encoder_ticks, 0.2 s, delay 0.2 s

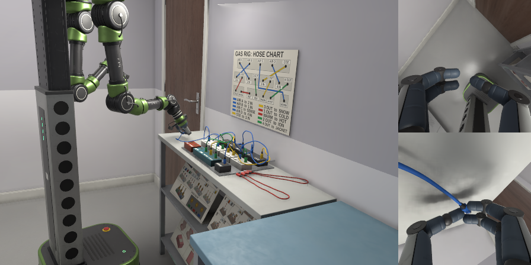R joints -18 1 90 -30 -68 -59, 576 -87 877, 51 36 -78, -17 93 32, 0, tips 0 -9 129, 12 12 131, -12 4 129. L joints 26 -14 141 27 -110 100, 359 342 1057, 10 33 -94, 48 -84 -24, 16, tips 0 17 130, 12 -16 131, -12 -16 130. Torso joints 743. Base. Camera -448 -1573 1334, 59 77 -24, 80 -60 3
1845,2057,3066,1710,1276,1380,0,0,-9,129,12,12,131,-12,4,129,2343,1887,3647,2358,802,3188,16,0,17,130,12,-16,131,-12,-16,130,743,0,0,2048

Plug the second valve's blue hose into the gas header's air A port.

1859,1929,3183,1764,1404,1187,0,0,-7,128,12,5,127,-12,4,129,2342,1888,3645,2358,802,3188,16,0,18,130,12,-16,131,-12,-15,131,743,0,0,2048
